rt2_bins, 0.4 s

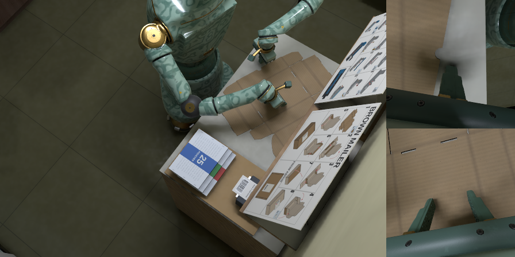R 558 76 22, 7 50 -86, 99 -13 0, 60. L 369 138 20, -5 1 -100, -99 15 5, 0. Base. Camera 1003 -632 1725, -31 18 -93, 61 79 -5

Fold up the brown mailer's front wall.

0 128 128 120 128 128 128 116 128 128 119 128 128 128 255 128 128 128
